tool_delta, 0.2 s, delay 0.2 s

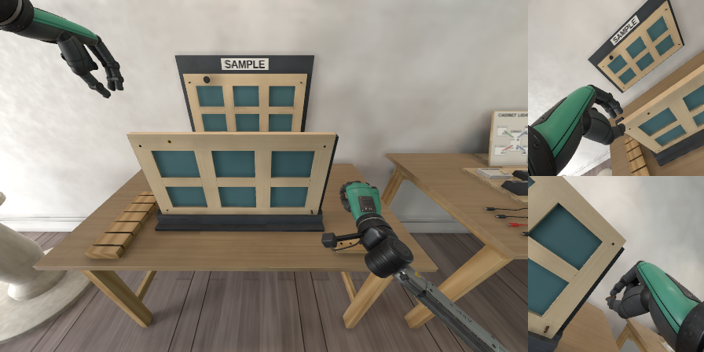R 239 341 412, 10 57 82, 1 -82 57, 0, tips 15 35 124, 16 53 126, 6 44 69, -10 41 61, -21 40 55. L -332 52 418, 0 95 30, -6 30 -95, 17, tips 15 -31 124, 24 -63 125, 6 -63 125, -10 -40 66, -21 -39 59. Base. Head 0 28. Camera 1338, 0 56 83, 100 0 0

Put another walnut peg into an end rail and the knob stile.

R530563479456504505501t501505499i501495498m500500500r500500500l500500500 L500500500500500500501t500500500i500500500m500500500r500500500l500500500 B500500500
